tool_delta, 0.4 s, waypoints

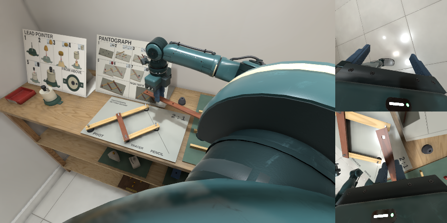R -35 447 509, 0 100 -1, 56 1 83, 21. L -297 880 -157, -8 82 -56, -65 38 66, 110. Base. Head -48 46. Camera 1427, 0 72 69, 100 0 0

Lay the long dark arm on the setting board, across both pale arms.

R534468545499501557479 L500500500 B500500500
